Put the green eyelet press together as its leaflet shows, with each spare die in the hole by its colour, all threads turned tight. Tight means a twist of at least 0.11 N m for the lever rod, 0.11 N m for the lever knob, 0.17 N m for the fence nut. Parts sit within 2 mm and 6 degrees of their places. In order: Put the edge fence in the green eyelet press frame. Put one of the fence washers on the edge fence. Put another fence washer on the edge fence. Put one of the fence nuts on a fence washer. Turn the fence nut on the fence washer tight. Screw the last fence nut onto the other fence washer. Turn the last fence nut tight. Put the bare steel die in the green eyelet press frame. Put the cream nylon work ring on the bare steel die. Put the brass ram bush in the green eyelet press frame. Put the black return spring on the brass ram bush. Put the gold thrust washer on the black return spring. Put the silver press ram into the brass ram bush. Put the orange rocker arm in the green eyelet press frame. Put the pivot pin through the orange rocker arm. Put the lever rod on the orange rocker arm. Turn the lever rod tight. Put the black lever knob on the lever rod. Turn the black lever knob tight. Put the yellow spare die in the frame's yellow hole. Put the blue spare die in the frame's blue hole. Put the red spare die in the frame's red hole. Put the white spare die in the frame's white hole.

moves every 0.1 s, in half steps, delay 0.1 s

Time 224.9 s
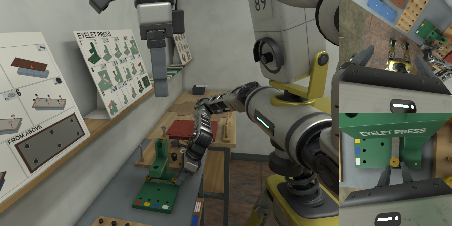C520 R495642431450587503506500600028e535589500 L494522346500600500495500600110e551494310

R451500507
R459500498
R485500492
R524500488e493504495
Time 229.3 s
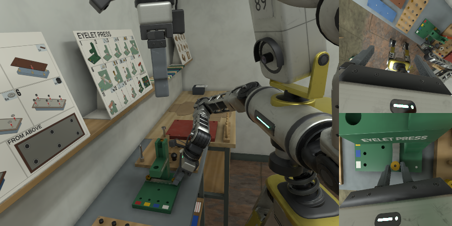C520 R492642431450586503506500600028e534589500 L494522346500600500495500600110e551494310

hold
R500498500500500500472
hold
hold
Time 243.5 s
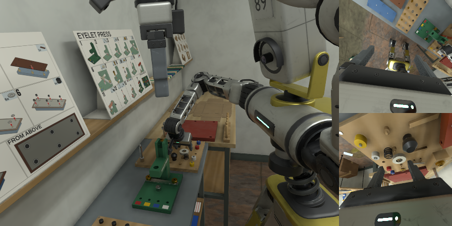C520 R505635485521581555406500535064e533558506 L494522346500600500495500600110e551494310

R498524523
hold
R500502500
hold
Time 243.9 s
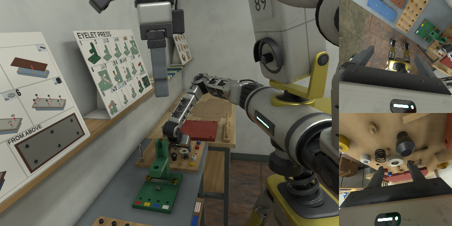C520 R505639489522579557407500536064e533560506 L494522346500600500495500600110e551494310

R500500500502500499500
R500500500
hold
hold
R504512507
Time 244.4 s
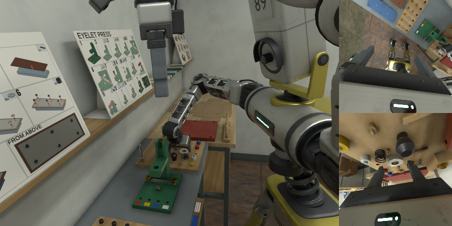C520 R505640489522579558407500536064e532560505 L494522346500600500495500600110e551494310

R506522516
R507526518
R506520513
R504510507
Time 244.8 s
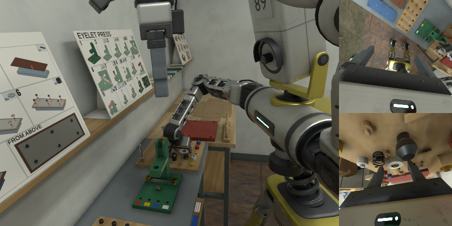C520 R506643492523579558407500536064e533562506 L494522346500600500495500600110e551494310

R501504504
hold
R500500500500500500460
R500498500500500500460
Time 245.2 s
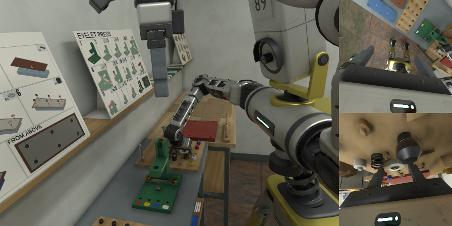C520 R506645493522579558407500536064e534562506 L494522346500600500495500600110e551494310

R500498500500500500460
R500500500500500500490
R500500500500500500490
R500500500500500500490
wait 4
R502482496498500501500
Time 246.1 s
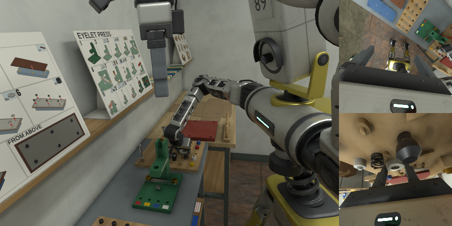C520 R506645493522579558407500536046e534562506 L494522346500600500495500600110e551494310

R506462485497500503500
R510456455493496504500
R517462426490492503500
R519472407488488502500
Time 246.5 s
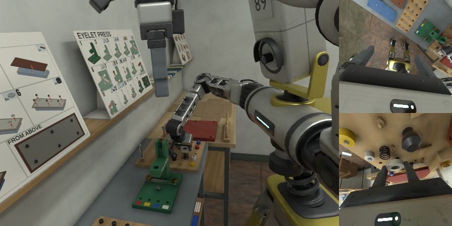C520 R508637486519581555406500534046e536560508 L494522346500600500495500600110e551494310

R515480396488486502500e449492467
R508488394491486502500e431490451
R502492392494486502500
R495498390497486500500
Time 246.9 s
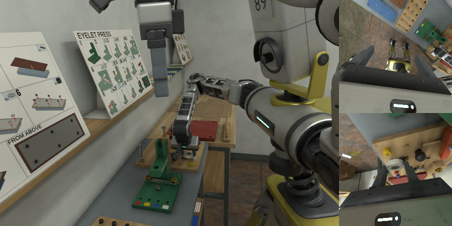C520 R510633465512585551403499524046e526559501 L494522346500600500495500600110e551494310

R486502392499488498500
R476506395500490500500
R468508399502492499500
R456510404503496500500
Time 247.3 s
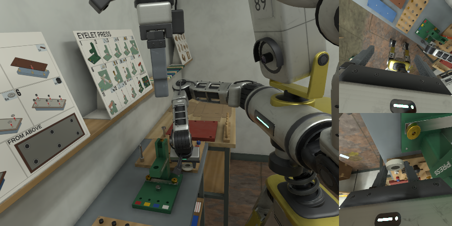C520 R506634442508585552401500516046e509561483 L494522346500600500495500600110e551494310

R448510408504500499500e456506396
R438510416504504499500e464490394
R427510425507508499500e475494401
R417508434507514499500e483510405
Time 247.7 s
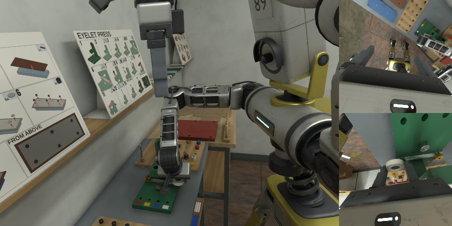C520 R495636423510583555401501517046e499562461 L494522346500600500495500600110e551494310

R414508444507518499500e491520411
R416506458506518501500
R426506473506518501500
R452506496503514500500
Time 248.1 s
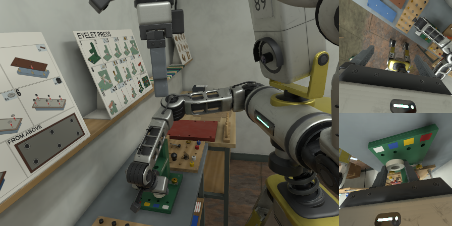C520 R477637411519580558405501530046e497565441 L494522346500600500495500600110e551494310

R478504511503506500500
R493502514501502502500
R499502506
hold
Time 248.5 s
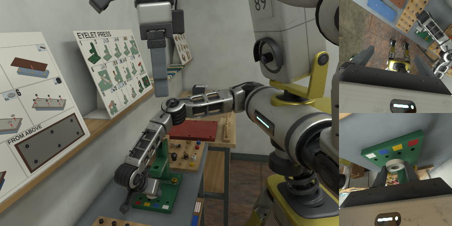C520 R473638412521579558406500535046e497568437 L494522346500600500495500600110e551494310

hold
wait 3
R505502519
R510504541
R514504551
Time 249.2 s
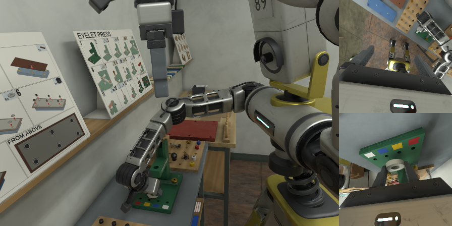C520 R473638415521579558406500535046e497568438 L494522346500600500495500600110e551494310

R514504551502500499500
R512504542
R510504534e500494526
R505508519e501494514
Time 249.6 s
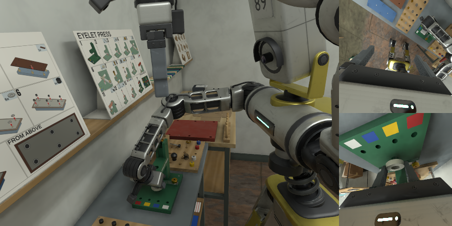C520 R476640425521578558406500535046e497567449 L494522346500600500495500600110e551494310

R502512506
R500522500
R499528498
R500520500
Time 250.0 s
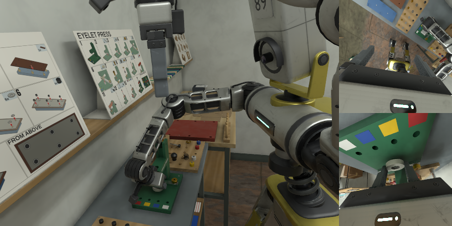C520 R476643427522578558406500535046e497567450 L494522346500600500495500600110e551494310

hold
hold
hold
R500500500500500500510
hold
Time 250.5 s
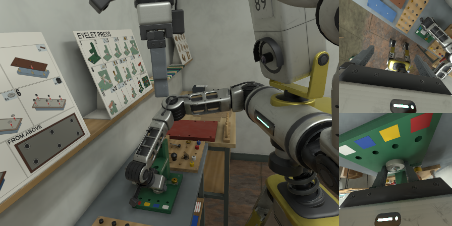C520 R477645426522578558406500535046e497569450 L494522346500600500495500600110e551494310

hold
hold
R499496498
R495480488
R492460481496500501500
